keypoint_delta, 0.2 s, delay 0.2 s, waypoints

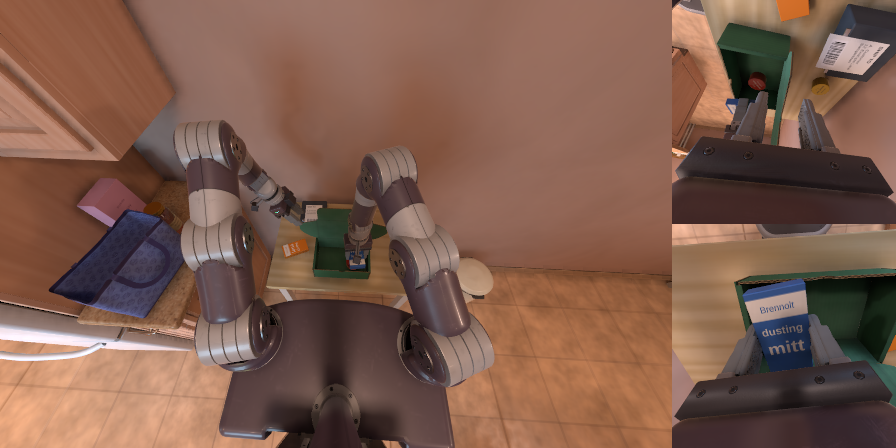R 78 793 369, 2 100 -4, -100 1 -8, 57. L -137 682 469, 47 88 -2, 5 0 100, 40. Base. Camera 922, 0 84 54, 100 0 0

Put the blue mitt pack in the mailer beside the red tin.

R416505513494500498502500510 L500500499501500502501500502 B499500500
